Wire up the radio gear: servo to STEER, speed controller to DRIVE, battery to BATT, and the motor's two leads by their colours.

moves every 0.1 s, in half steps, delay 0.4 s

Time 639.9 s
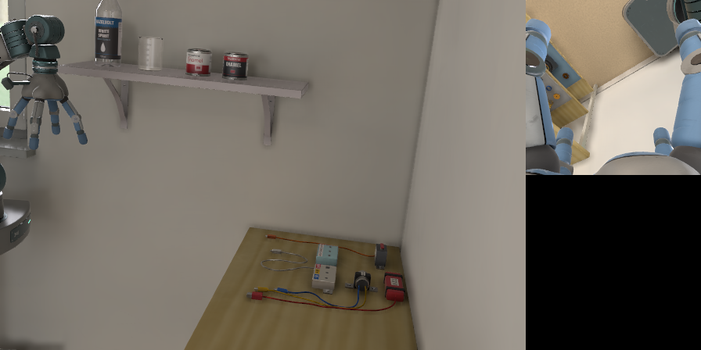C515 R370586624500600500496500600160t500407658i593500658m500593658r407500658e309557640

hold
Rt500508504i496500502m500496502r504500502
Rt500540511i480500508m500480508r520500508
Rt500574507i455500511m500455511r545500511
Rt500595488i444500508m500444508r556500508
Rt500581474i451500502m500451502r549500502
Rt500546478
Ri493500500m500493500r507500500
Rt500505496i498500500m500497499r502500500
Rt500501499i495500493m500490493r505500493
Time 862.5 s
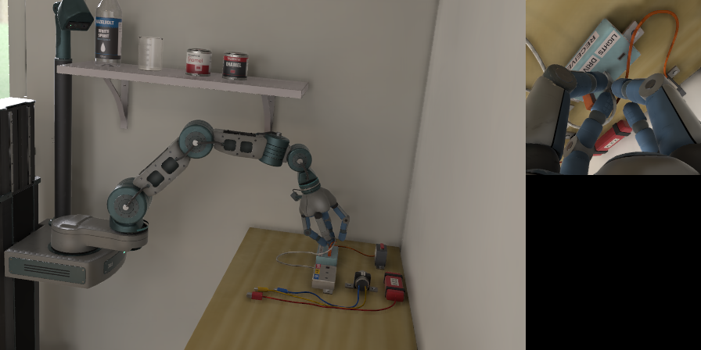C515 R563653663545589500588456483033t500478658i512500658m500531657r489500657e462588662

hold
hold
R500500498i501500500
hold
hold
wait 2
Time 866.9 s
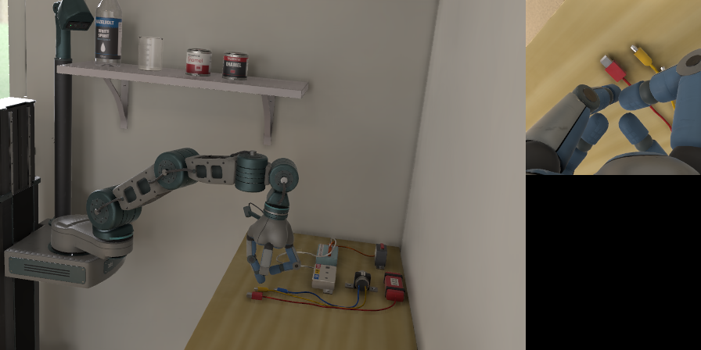C515 R513654589490599500599510493002t500500658i521500627m500521627r479500626e456598616

Rt500489500i493500502r507500502
Rt500489499i493500502r507500502
Rt500489498i493500502r507500502
Rt500488499i493500501r507500501
Rt500487500i493500501r507500501
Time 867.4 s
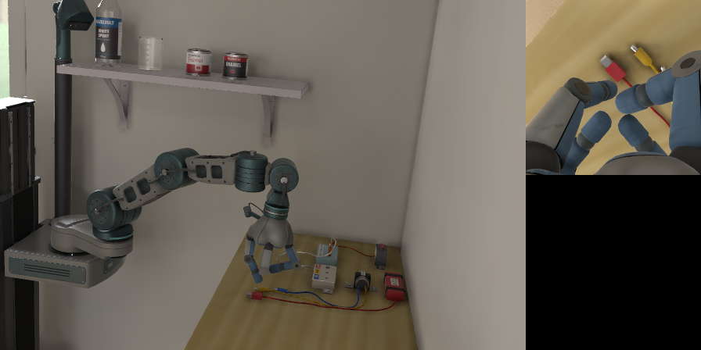C515 R513654589490599500599510493012t500490659i514500627m500521625r485500627e456598616

Ri493500501r507500501
Ri494500502r506500501
Rt500498500i496500502r505500502
Ri497500503r504500503
Ri498500503r503500503
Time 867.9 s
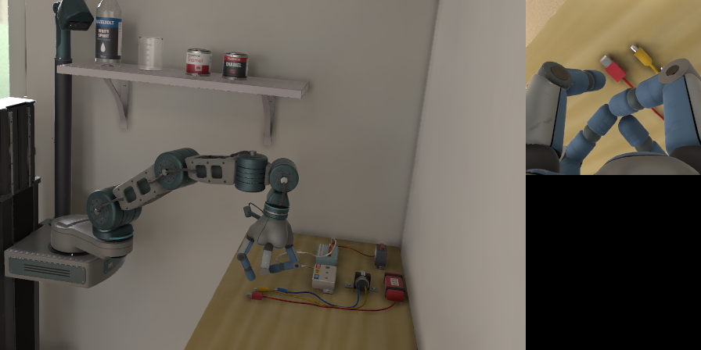C515 R513654589490599500599510493030t500472657i507500632m500521624r493500632e456598616

Ri499500504r501500504
Ri492500500r508500500
Ri501500504r499500504
Ri503500505r497500505
Ri504500505r495500505
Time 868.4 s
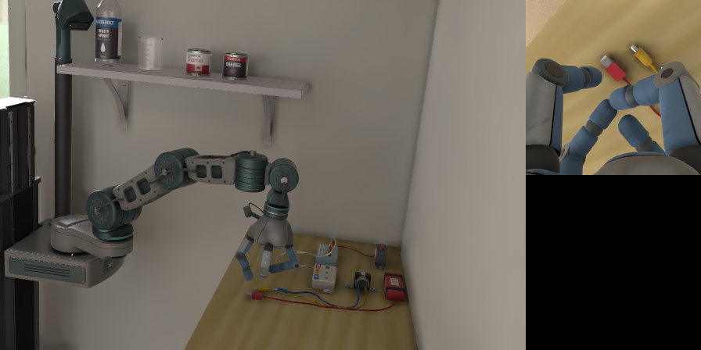C515 R513654589490599500599510493032t500470657i508500641m500521624r492500640e456598616

Ri504500505r496500505
Ri504500505r496500505
Ri504500505r496500505
Ri505500505r495500505
Ri505500505r495500505
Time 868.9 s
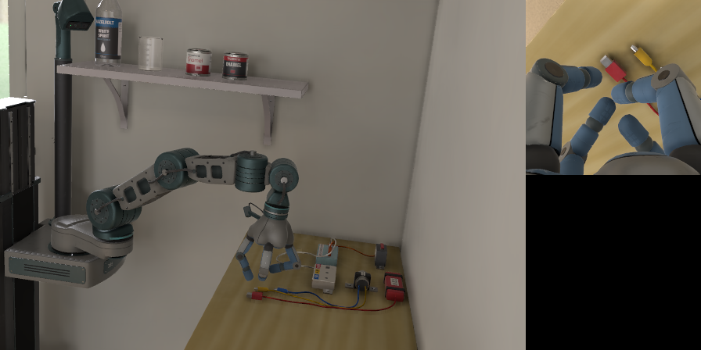C515 R513654589490599500599510493032t500470657i512500648m500521624r489500648e456598616

Ri506500504r494500504
Ri504500503r495500504
Ri503500502
hold
Ri499500500r502500500
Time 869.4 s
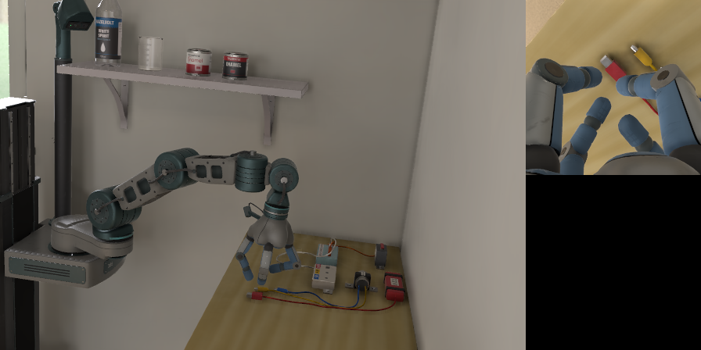C515 R513654589490599500599510493032t500470657i519500656m500521624r481500655e456598616

Ri498500500
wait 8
R500520504
R499538510500502500500
R499542508
R499532508502502500500
R499526506
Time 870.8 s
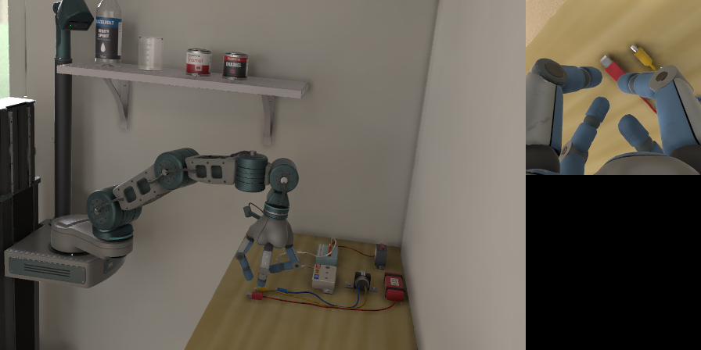C515 R513655589490599500599510493032t500470657i520500657m500521624r480500657e456599615

R498520502
R498516498
R500512500
hold
R500504500
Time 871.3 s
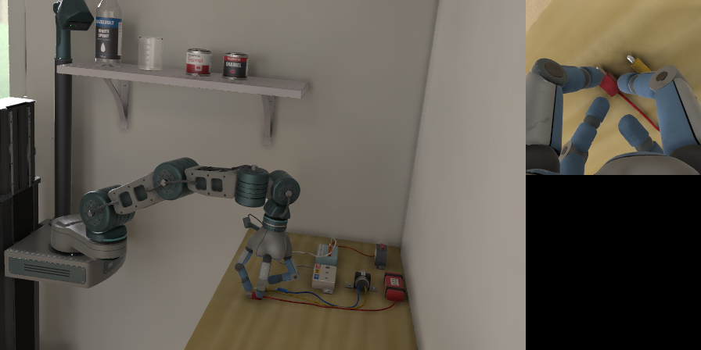C515 R513663591490599501599510492032t500470657i520500657m500521624r480500657e456604611

hold
Rt500500501
hold
Rt500499502
Ri496500500r504500500
Rt500498501
Rt500497500
Rt500497499i497500500r503500500
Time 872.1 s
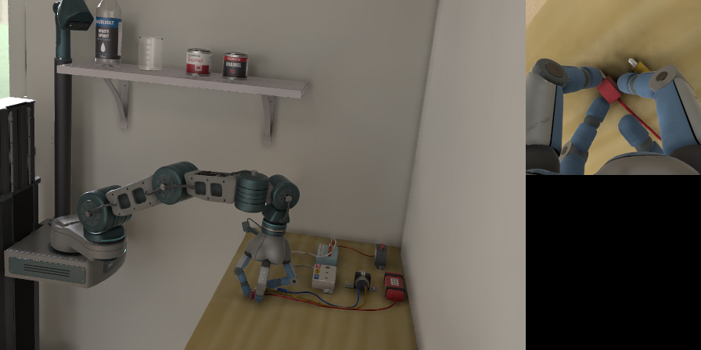C515 R513665591489599501599511492031t500470658i520500657m500521624r480500657e456605610

Rt500496499i496500500r504500500
Rt500497499i495500499r505500499
Rt500498500i494500498r506500498
Rt500501501i493500497r507500497
Rt500503502i492500496r507500496
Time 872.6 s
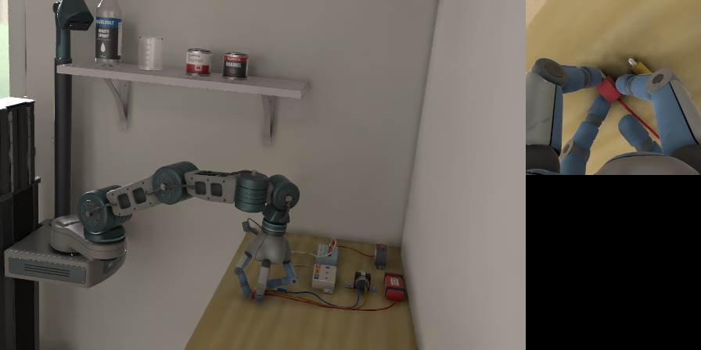C515 R513665591489599501599511492033t500469657i517500658m500521624r483500658e456605610

hold
Rt500502500i499500499r501500499
Rt500503499i499500498
Rt500504498i498500498r502500498
Rt500504497i492500498r508500498
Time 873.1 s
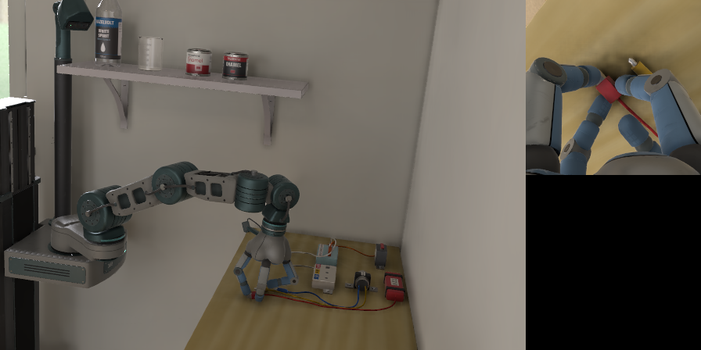C515 R513665591490599501599511492033t500468658i516500658m500521624r484500658e456605610

Rt500504497i492500500r508500500
hold
Rt500502500i492500500r508500499
Rt500501502i489500497r512500497
Rt500500503i485500494r515500493
hold
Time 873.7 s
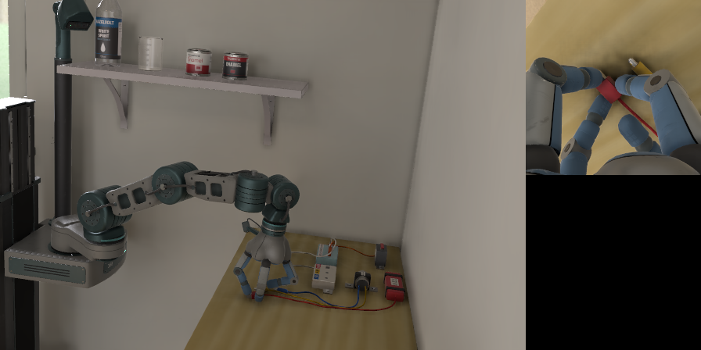C515 R513665591490599501599510492031t500471656i516500660m500521624r484500660e456605610

hold
Rt500499498i497500497r504500497
Rt500498497i498500497
Rt500497497r504500496
Ri493500496r507500495
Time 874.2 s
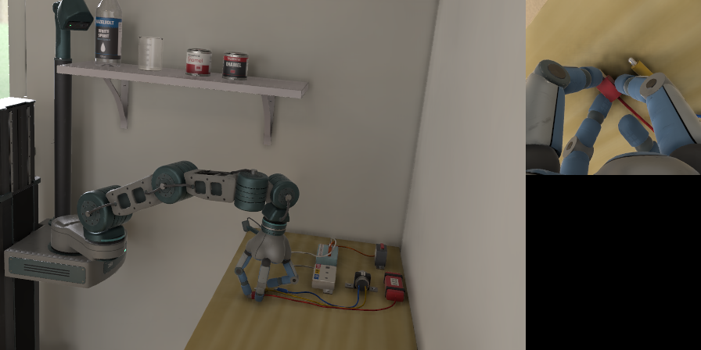C515 R513665591490599501599510492031t500470659i516500661m500521624r484500661e456605610

Rt500500501i488500494r511500494
Ri484500492r516500492
Rt500502502i483500492r516500493
R504498500t500503502i484500492r515500494
R508492499500500498500t500503502i484500493
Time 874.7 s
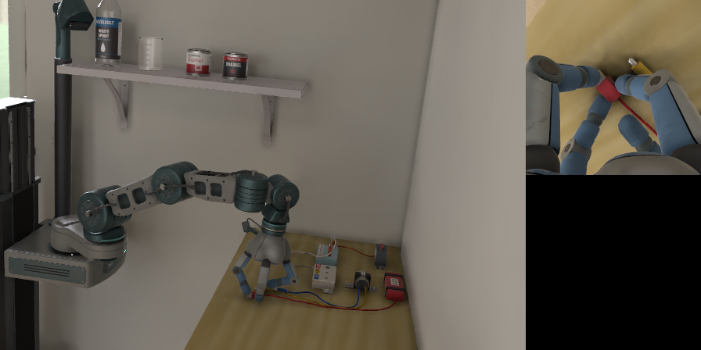C515 R513665591490599501599510492034t500468656i516500659m500521624r484500659e456605610

R516484498499500494500t500504501
R522476496499500492500r517500492
R530474495499500490500t500501498i483500492r518500491
R532480495499500492500
R526486495497500494500
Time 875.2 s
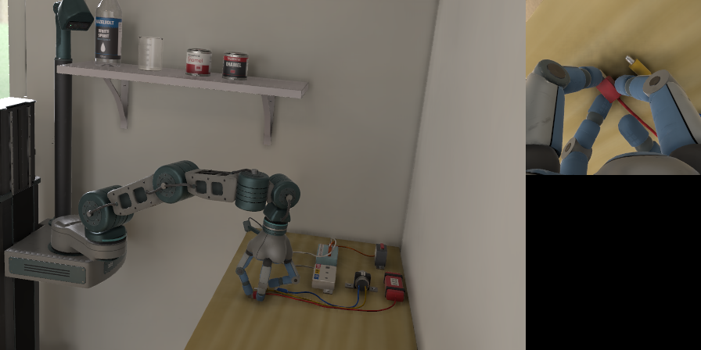C515 R514664591491600501599509492031t500471659i516500659m500521624r484500660e456604611

R518492498498500496500
R510496497
R504498498500500498500
hold
hold
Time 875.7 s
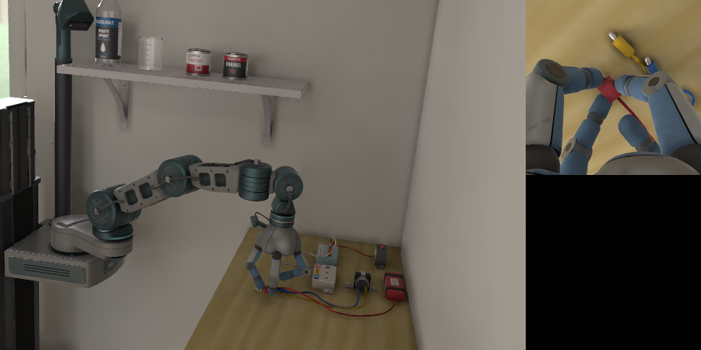C515 R521659590497600500600503492030t500471657i516500660m500521624r484500659e459602615

hold
Rt500514501i492500496r508500496
Ri489500494r511500494
Rt500511500i485500492r515500492
Ri482500491r518500491
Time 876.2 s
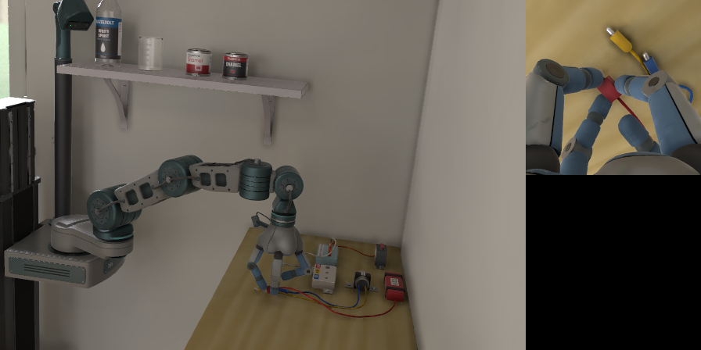C515 R521659590498600500600502492030t500471657i516500660m500521624r484500659e458602615

Ri482500491r518500491
hold
hold
hold
hold
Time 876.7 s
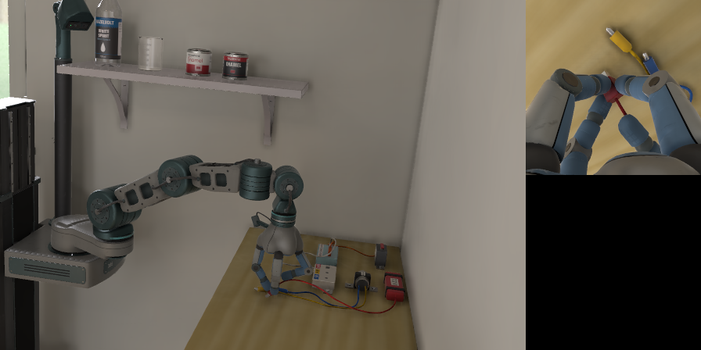C515 R521659590498600500600502492019t500483659i516500659m500521624r484500659e459602615

hold
Re494500497
hold
Re489502495
hold
R500498500
Re494506503
R504494504500500498500
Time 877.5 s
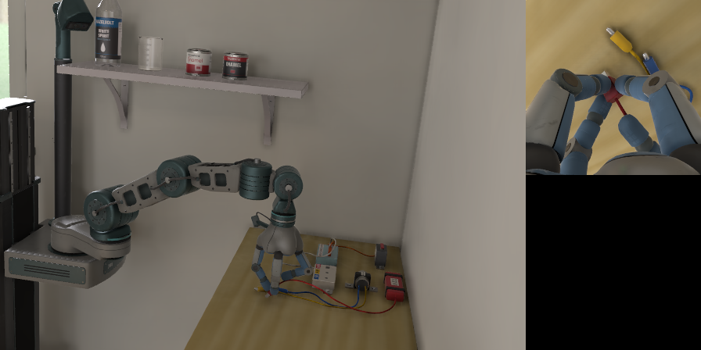C515 R521659590498600500600502492019t500483659i516500659m500521624r484500659e457602615

R505480508499500492500
R519464524496502484500
R533452545495502474500
R546452558495502466500
R553460569496502464500
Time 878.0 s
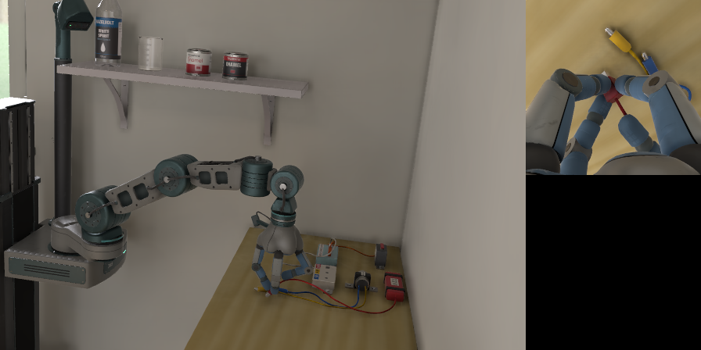C515 R522658590500600500600500492019t500483659i516500659m500521624r484500659e455600616

R558472575496504464500
R560482576496504464500
R560490576494502464500
R560498576494502464500
R562504576497504466500
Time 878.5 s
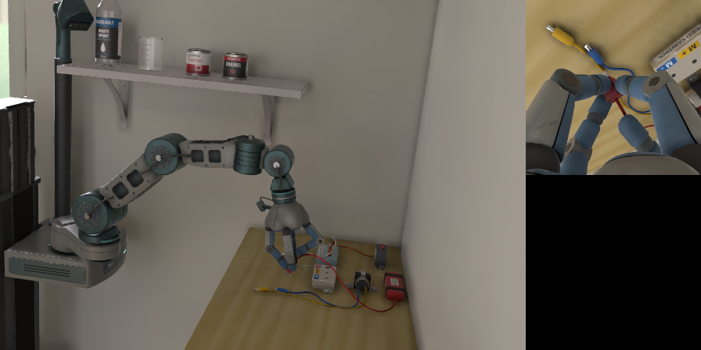C515 R535647606528596496595472490019t500483659i516500659m500521624r484500659e446589625

R562512576497504468500
R555516569495502474500
R539516550
R523514530
R511512511
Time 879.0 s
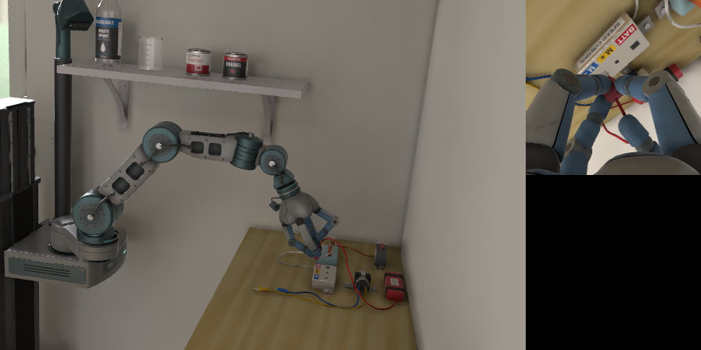C515 R551646626555583492582444489019t500483659i516500659m500521624r484500659e444585635

R502508502
hold
hold
hold
R500506498502500500500
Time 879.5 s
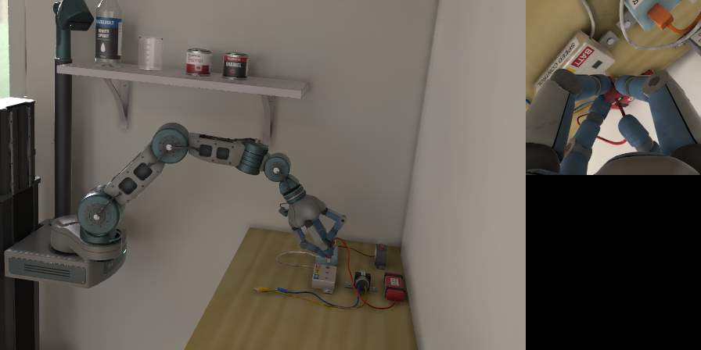C515 R557650633560579490579439489019t500483659i516500659m500521624r484500659e447587639

R502514498
R502516498
R500516500
R498512500
R500510500
R500508500
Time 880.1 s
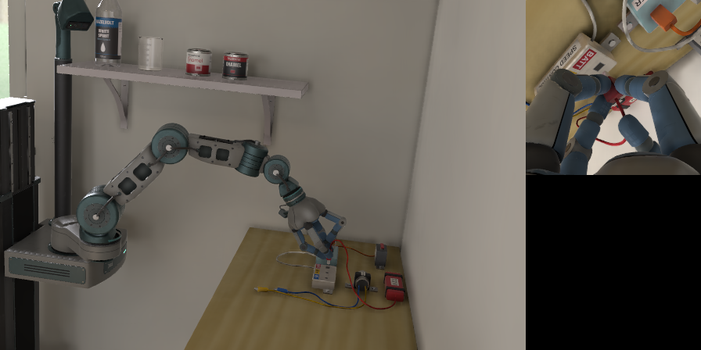C515 R557652633560579491579439489019t500483659i516500659m500521624r484500659e447588639

R500508500
R500506500
R500506500
hold
hold
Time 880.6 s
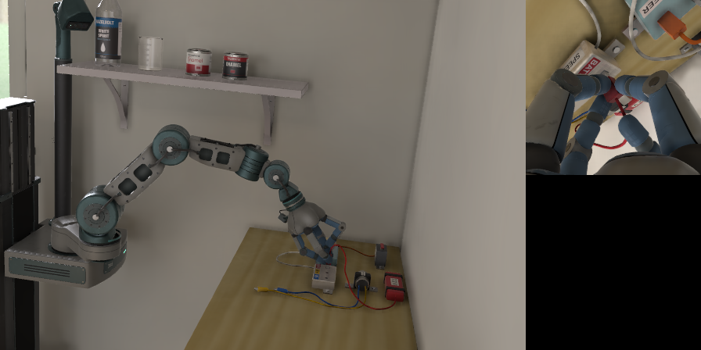C515 R557654633560579491579439489019t500483659i516500659m500521624r484500659e448588639

R500510500
R500514500
R500516500
R500518498
hold
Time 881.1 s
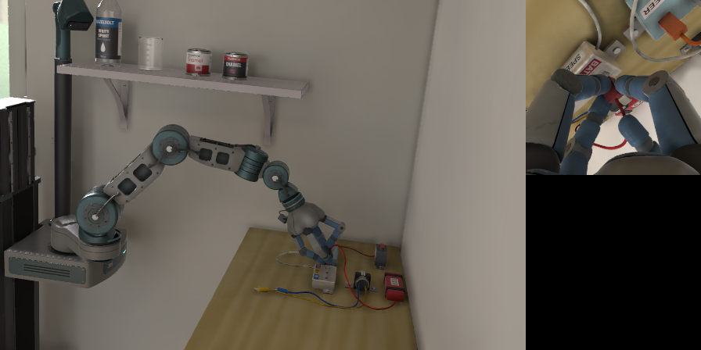C515 R557654633560579491578439489018t500483659i516500659m500521624r484500659e448588639

R500512500
Ri492500497r508500497
Ri489500495r511500495
Ri485500493r515500493
R500508500i483500491r517500492
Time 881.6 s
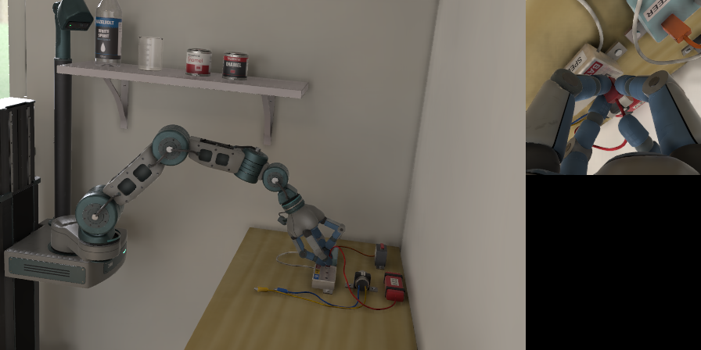C515 R557656633561579491578439489018t500483658i516500659m500521624r484500659e448588638

R500506500i482500491r518500491
R502504500
R500502500
R500502500
hold
hold
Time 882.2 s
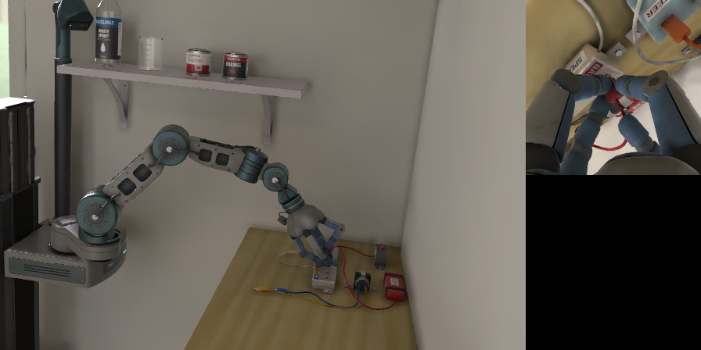C515 R557656633560579491578439489018t500483658i516500659m500521624r484500659e448588639

Rt500486499i504500500r496500500
Rt500489497i506500500r494500500
Rt500488497i507500500r493500500
Rt500498500i504500500r496500500
Rt500503503i499500500r501500500
Rt500506504i497500500r503500500
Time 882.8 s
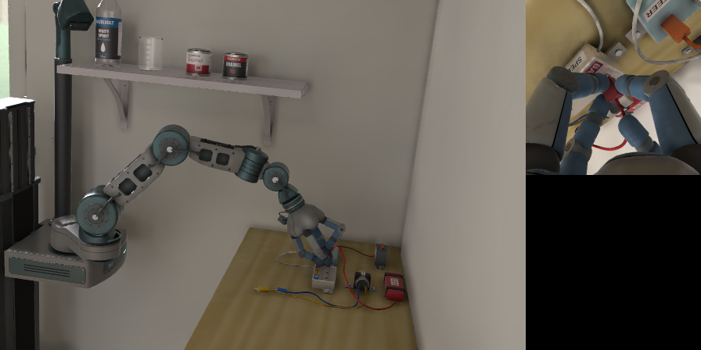C515 R557656633560580491579439489028t500474657i518500659m500521624r481500659e448588639

Ri497500500r503500500
Ri498500500r502500500
Rt500501501
hold
hold
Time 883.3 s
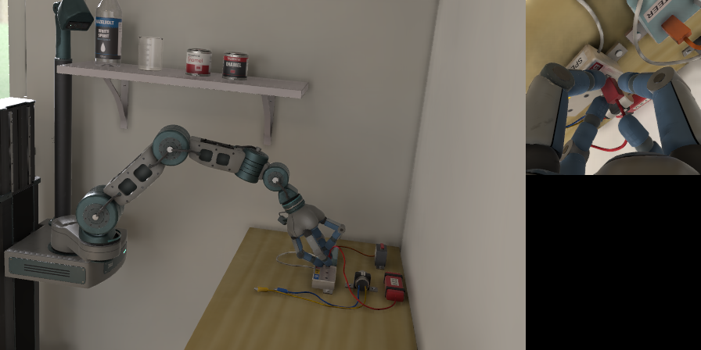C515 R557656633560580491579439489025t500476659i520500659m500521624r480500659e448588639

R502488500501500512500
R504478500504500522500
R506476501505500526500
R506480499505502526500
R504488500i500500499r500500499
R502496500501500506500i501500499r499500499
R498498498i501500499r499500499
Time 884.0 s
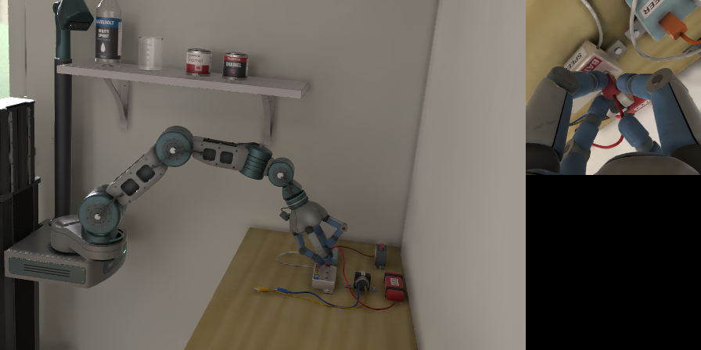C515 R558653633552585492584448488024t500478660i519500659m500521624r481500659e453590640

Ri501500499r499500499
Ri492500500r509500500
Ri492500500r508500500
Ri492500499r508500499
hold
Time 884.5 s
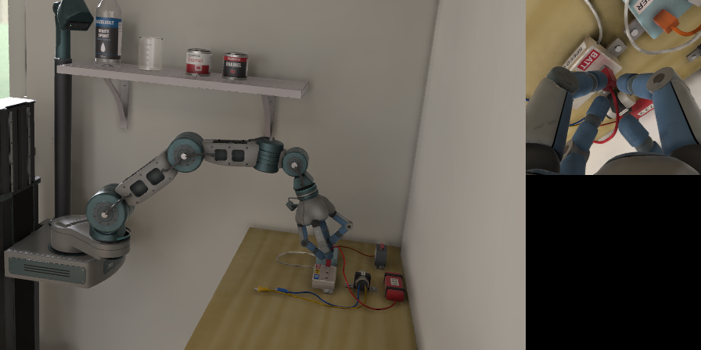C515 R558651633543590494589456487024t500478660i519500658m500521624r481500658e458592641

hold
hold
Ri499500500
hold
hold
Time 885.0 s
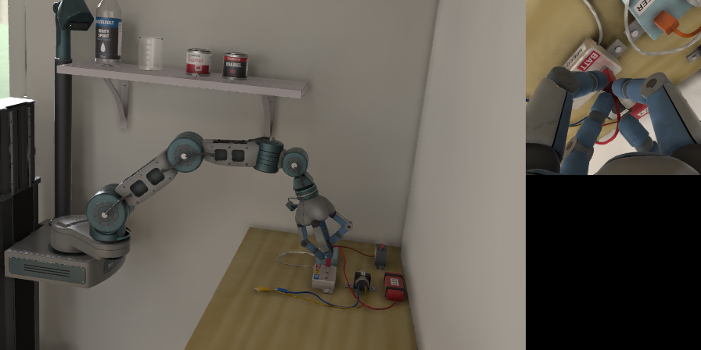C515 R558651633543590494589456487024t500478660i511500657m500521624r489500658e458592641

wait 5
R498502500
R498508500
R500512500
R502514500
R500522500i499500500r502500500
R500530500r503500500
R500536500r504500500
R500542500i498500501r504500500
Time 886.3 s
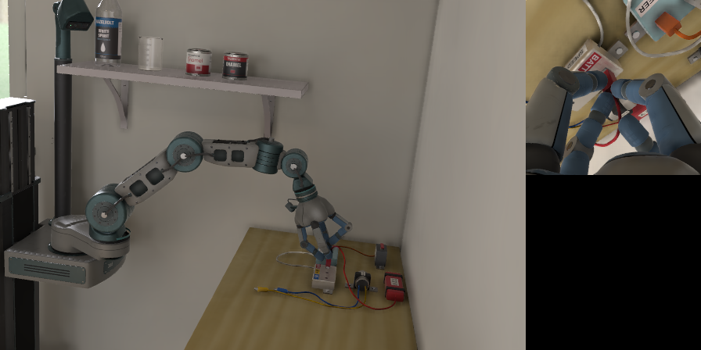C515 R558652633544590493589456487024t500478660i510500657m500521624r489500657e457592641

R500546500r504500500
R502548502i497500501
hold
R502550502
Ri501500499r500500498
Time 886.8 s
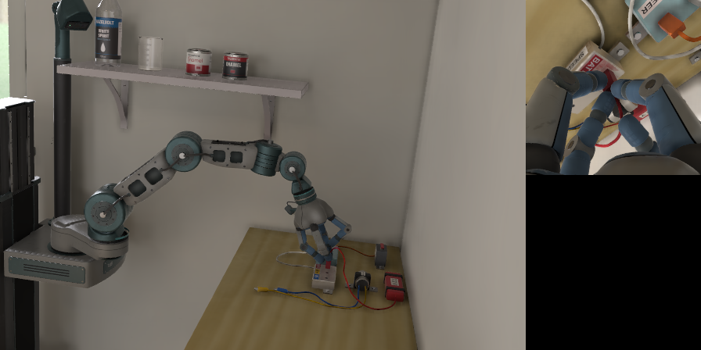C515 R557653633545589493588454487024t500477660i510500658m500521624r491500658e457592640

Ri503500499r499500498
R502548502i505500499r498500498
R500536502r500500499
R498524502i505500503r501500502
R498512502i499500502r507500500
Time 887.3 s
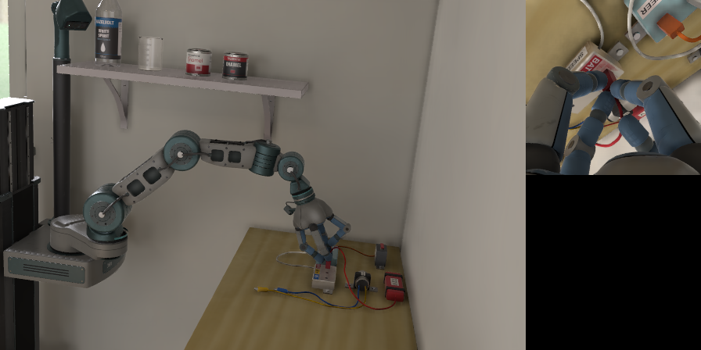C515 R558653633546588493587453487024t500477660i509500657m500521624r490500657e456592640

R496504504
R498500504i498500502r499500502
R498500504i497500501
Ri496500501
R500502500i499500500
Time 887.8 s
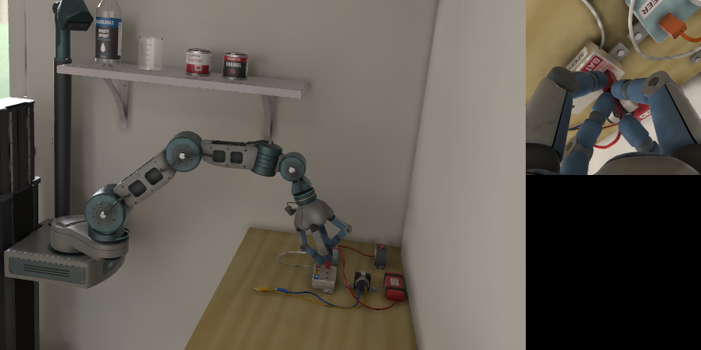C515 R558653633544589493588455486024t500477660i510500656m500521624r491500657e457592641

R500502500i500500499r501500499
Ri501500499r503500497
Rr504500496
R500500500r505500496
R500498500r504500498
Rr502500500
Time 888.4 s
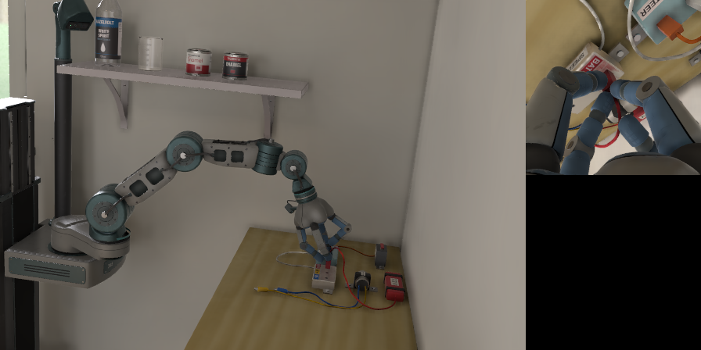C515 R557653633543590493589456487024t500477660i509500658m500521624r489500658e457592641

Rr501500501
R500498500
hold
Rt500493497i508500500r492500500
Rt500492497r492500500
Ri508500500r492500500
Ri507500500r493500500
hold
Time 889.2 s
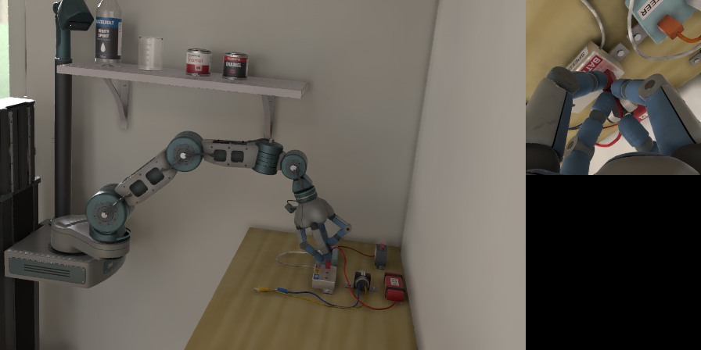C515 R557653633543590494589456487024t500477660i510500658m500521624r490500658e457592641

hold
hold
hold
hold
hold
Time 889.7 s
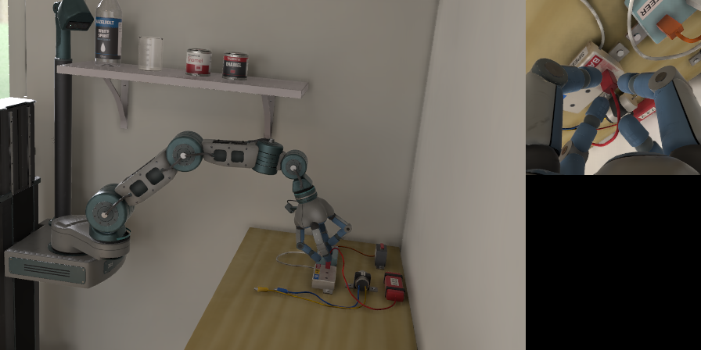C515 R557653633543590494589456487032t500470657i522500658m500521624r478500658e457592641

R486490499
R470480497
R448468485501498506500
R431462471501496512500
R423466455502494518500
R424476441502494520500
R429488433502494522500e476498458
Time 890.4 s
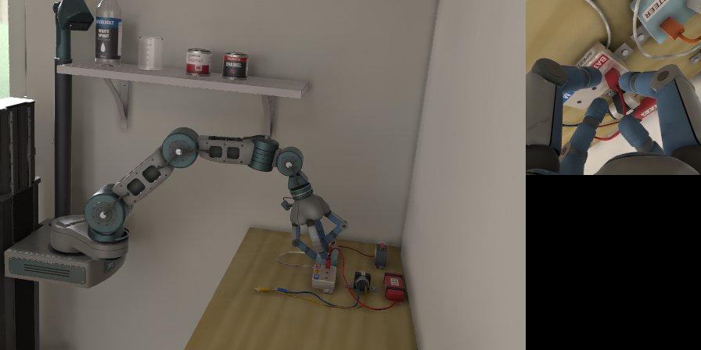C515 R551649632542590494590457487032t500470657i522500658m500521624r478500658e452588640

R431496429502494522500
R432504426502492522500
R436514428502492522500
R440526428502494522500
R447538435502494520500
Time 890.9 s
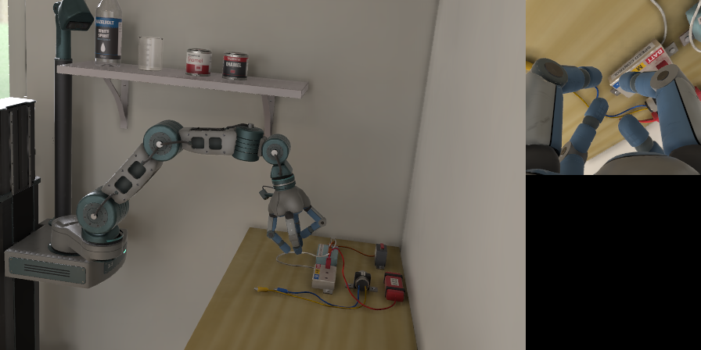C515 R532644616527596497596473491032t500470657i522500658m500521624r478500658e443584630

R463542455502496516500
R482536478501498512500
R495520494501498506500
hold
R500500500
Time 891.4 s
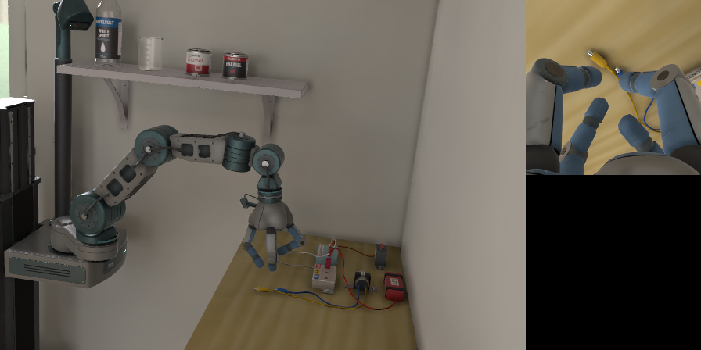C515 R517651600510600499599490497032t500470657i522500658m500521624r478500658e442586621

R500500500
Ri496500500r504500500
hold
hold
hold
hold
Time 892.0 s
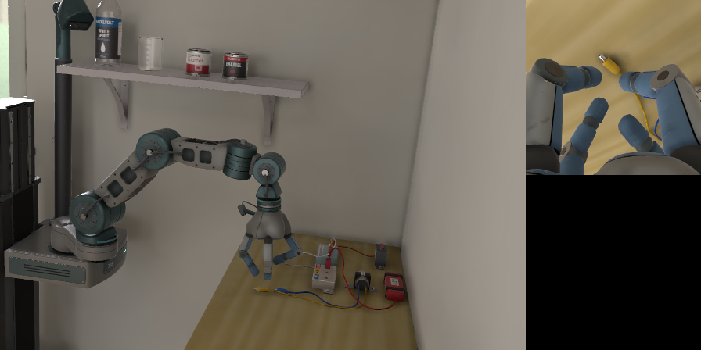C515 R516654599507600500600493498032t500470657i522500658m500521624r478500658e443587621

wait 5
R499520506
R499538512500500502500
R499540512
R501532508
R498524502
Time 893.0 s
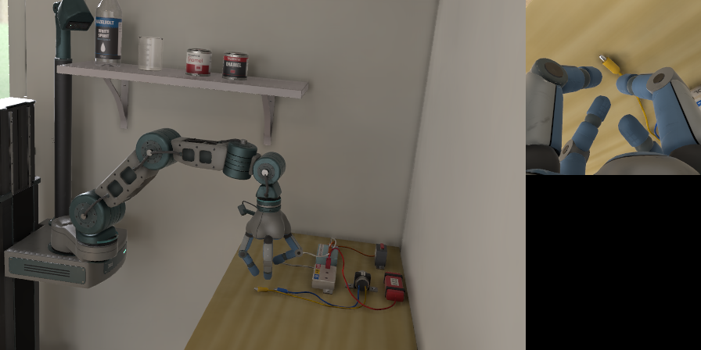C515 R516654599507600500600493498032t500470657i518500658m500521624r482500658e443587621

R500520500
R500514500
R500510500
R500506500
hold
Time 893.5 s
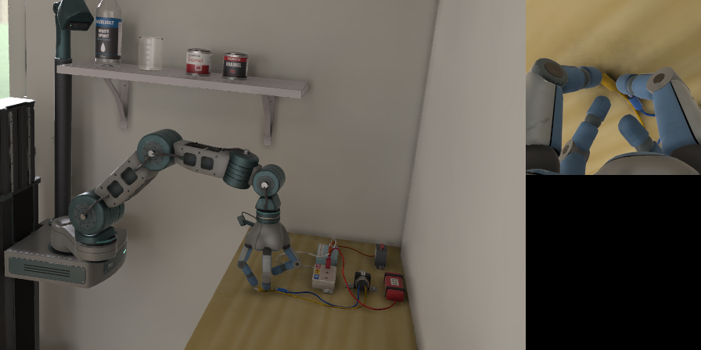C515 R516663601506600500600494498032t500470657i518500658m500521624r482500658e444588622

Rt500500501
hold
Rt500499501
hold
Ri496500500r504500500
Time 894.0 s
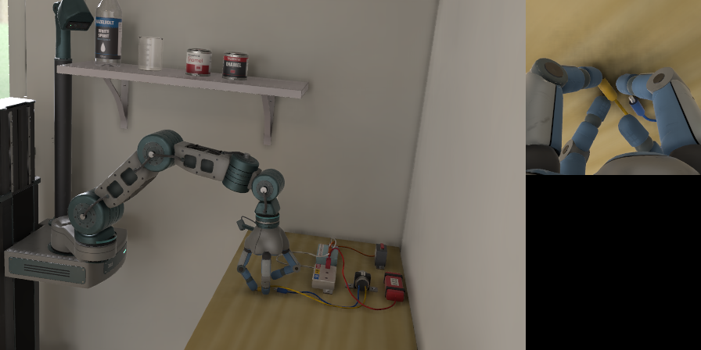C515 R516665601506600500600494498032t500470658i518500658m500521624r482500658e444588621

Rt500499499
hold
Rr503500499
R500502500r504500499
Rr505500498
Rt500500501i498500499
Ri497500498r504500498
